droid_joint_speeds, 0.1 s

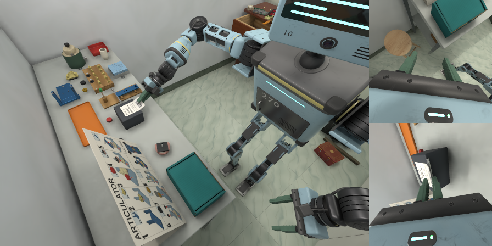R joints 123 86 -116 111 -142 29 148, 558 -486 93, 82 0 -57, -57 0 -82, 11. L joints 147 70 -117 123 -81 57 5, 475 260 184, 35 -37 -86, -72 -69 0, 64. Torso joints 425. Base. Camera 765 177 781, -36 -48 -80, -81 59 1

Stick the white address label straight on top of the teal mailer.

[0.00, 0.00, 0.00, 0.00, 0.00, 0.00, 0.00, 0.93, 0.00, 0.00, 0.00, 0.00, 0.00, 0.00, 0.00, 0.42, 0.000, 0.000, 0.000, 0.00]
